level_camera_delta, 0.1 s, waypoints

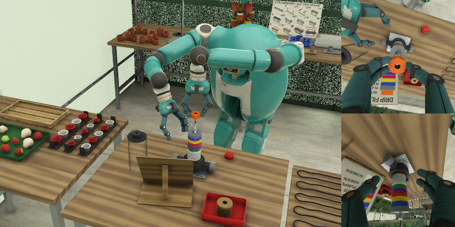R 30 842 1346, 33 88 -34, 71 1 70, 80, tips 0 -49 146, 12 48 147, -12 48 146. L 103 704 1273, -1 100 0, 99 0 -14, 29, tips 0 23 145, 12 -22 146, -12 -24 147. Base. Camera 975, 0 49 87, 100 -1 0

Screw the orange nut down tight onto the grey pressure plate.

R457489522487515494528t500485500i500515500m500515500 L501545502500500500486t500477491i500517494m500520493 B500500500
